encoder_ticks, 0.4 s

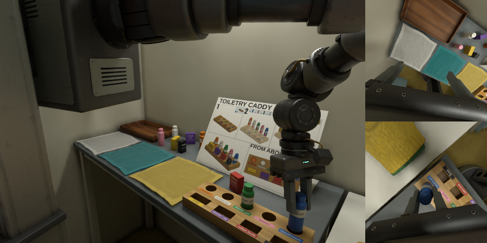R joints 104 89 -139 125 -72 -22 78, 211 -547 900, -14 -15 -98, -72 69 0, 31. L joints 117 35 -116 107 -75 18 159, 513 273 1113, 0 0 -100, 0 -100 0, 110. Torso joints 826. Camera -291 -528 1219, 84 47 -27, 49 -87 -1
3227,3065,470,3471,1224,1798,2941,31,3375,2451,732,3266,1199,2250,3859,110,826

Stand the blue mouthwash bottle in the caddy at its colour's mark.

3169,3033,452,3438,1308,1781,2921,28,3375,2451,732,3267,1199,2250,3859,110,826
